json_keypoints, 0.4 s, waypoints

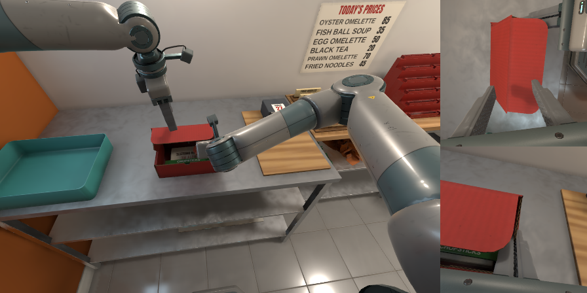R 625 -54 937, 78 1 -63, 3 -100 2, 2. L 615 83 1073, 19 -4 -98, -96 -20 -18, 65. Base. Head -7 46. Camera 136 -10 1428, 69 -9 -72, -13 -99 0
{"right": {"points": [531.7, -54.7, 1012.1, 624.8, -42.7, 936.4, 625.4, -64.9, 936.9]}, "left": {"points": [592.4, 87.5, 1190.7, 573.9, 74.3, 1065.4, 656.2, 91.4, 1080.5]}, "base": [0.0, 0.0, 0.000], "head": [-0.129, 0.801]}

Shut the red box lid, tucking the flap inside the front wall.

{"right": {"points": [531.5, -55.0, 1011.9, 624.8, -43.7, 936.5, 625.3, -63.8, 936.9]}, "left": {"points": [598.1, 64.2, 1143.3, 572.6, 64.1, 1018.5, 657.2, 64.3, 1030.5]}, "base": [0.0, -0.1, -0.001]}
